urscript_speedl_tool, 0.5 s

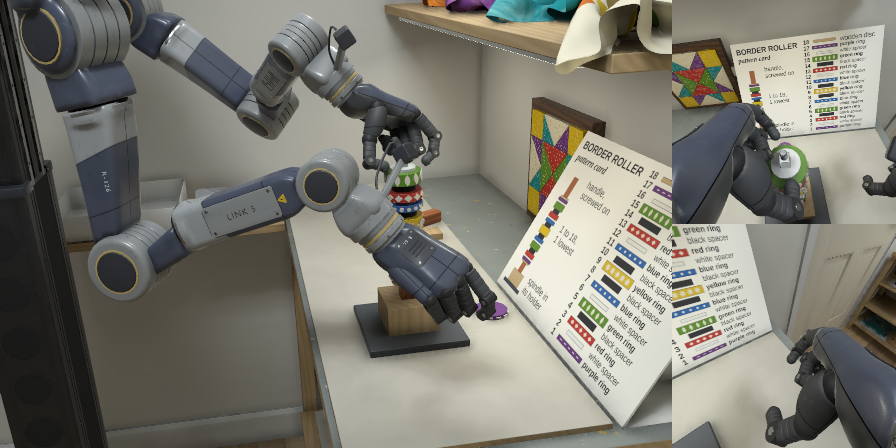R 136 414 775, 35 88 32, 68 0 -74, 38, tips 15 10 114, 15 83 115, 6 43 74, -10 40 66, -22 39 59. L 87 277 942, 18 87 -46, -93 -1 -38, 34, tips 16 -13 109, 15 -80 110, 7 -43 74, -10 -40 65, -22 -39 60. Base. Camera 544, -2 35 94, 100 5 0

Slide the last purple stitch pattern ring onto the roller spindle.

speedl(in_tool([0.000, 0.000, 0.000, 0.00, 0.00, 0.00]), a=5) # right
rq_move(155) # right
set_thumb([0.000, 0.000, 0.000]) # right
set_index([0.000, 0.000, 0.000]) # right
set_middle([0.000, 0.000, 0.000]) # right
set_ring([0.000, 0.000, 0.000]) # right
set_little([0.000, 0.000, 0.000]) # right
speedl(in_tool([-0.091, -0.011, -0.143, 0.06, 0.00, -0.12]), a=5) # left
rq_move(167) # left
set_thumb([0.000, -0.003, 0.000]) # left
set_index([0.000, 0.000, 0.000]) # left
set_middle([0.000, 0.000, 0.000]) # left
set_ring([0.000, 0.000, 0.000]) # left
set_little([0.000, 0.000, 0.000]) # left
set_base([0.000, 0.000, 0.000])
